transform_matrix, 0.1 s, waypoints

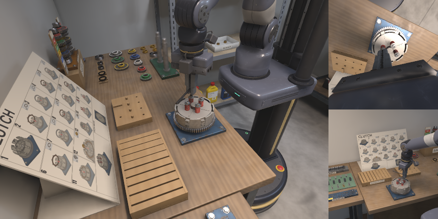R 418 161 1004, 1 1 -100, -62 79 0, 4. Base. Camera 635 631 1344, -20 -75 -63, -95 31 -8
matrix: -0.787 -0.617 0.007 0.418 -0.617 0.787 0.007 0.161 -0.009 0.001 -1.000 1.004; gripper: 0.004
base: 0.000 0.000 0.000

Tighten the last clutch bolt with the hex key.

matrix: -0.785 -0.620 0.006 0.418 -0.620 0.785 0.007 0.161 -0.009 0.002 -1.000 1.004; gripper: 0.000
